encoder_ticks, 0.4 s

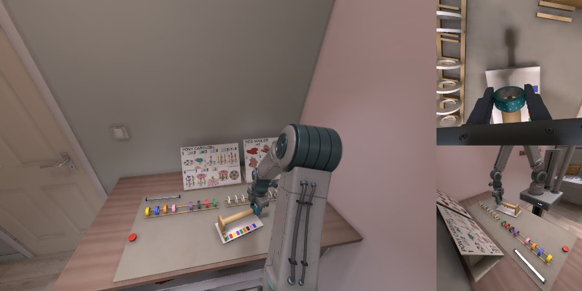R joints 30 25 12 122 -9 33 -114, 452 -139 87, 0 0 -100, -98 -21 0, 43. Torso joints 542. Base. Camera 12 134 739, 85 -16 -50, -18 -98 0
2386,2331,2184,3440,1945,2429,755,43,542,0,0,2048

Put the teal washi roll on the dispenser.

2323,2303,2192,3491,1944,2406,830,40,542,0,0,2048
